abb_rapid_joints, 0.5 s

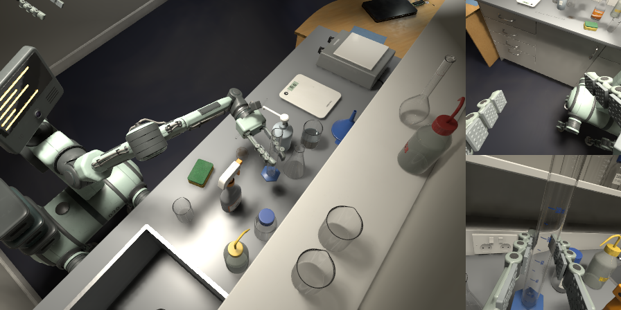R joints -29 137 4 84 -119 105 115, 457 -700 226, -34 -94 -11, -94 34 0, 28. L joints -4 108 44 89 -27 90 -23, 431 313 333, 27 -75 -61, -83 -50 25, 116. Torso joints 292. Camera 25 -925 1010, 39 36 -85, 62 -78 -4
T_ROB_R: MoveAbsJ [-28.8,137.4,3.6,84.5,-119.2,104.7,115.2], vmax, fine, tool0;
T_ROB_R: g_MoveTo 28.2;
T_ROB_L: MoveAbsJ [-4.4,107.9,43.7,89.1,-27.1,90.4,-22.8], vmax, fine, tool0;
T_ROB_L: g_MoveTo 116.0;
Set_torso [292.1];

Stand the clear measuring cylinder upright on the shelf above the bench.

T_ROB_R: MoveAbsJ [-28.4,137.7,3.5,84.1,-119.3,104.6,114.5], vmax, fine, tool0;
T_ROB_R: g_MoveTo 0.0;
